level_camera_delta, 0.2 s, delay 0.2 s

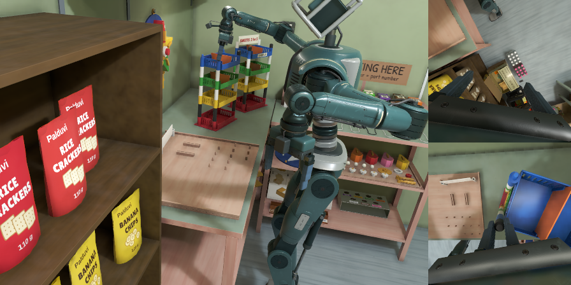R 50 373 1791, -16 99 0, 3 1 100, 20. L 219 466 830, -1 100 1, 64 1 -77, 110. Base. Camera 1580, 3 42 91, 100 -7 0

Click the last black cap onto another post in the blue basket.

R500513501500500499487 L499500501500500500500 B500500500
